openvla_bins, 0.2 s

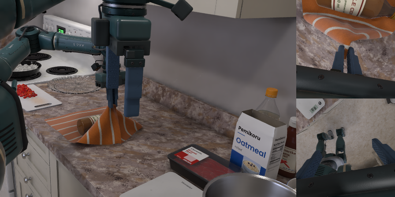R -42 -8 489, -7 93 35, 32 36 -88, 110. L -132 21 1169, 1 96 27, 79 -17 59, 9. Base. Camera 1499, 7 -93 -35

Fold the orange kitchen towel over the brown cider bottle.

128 128 128 128 128 128 255 107 111 152 118 131 120 13 128 128 128
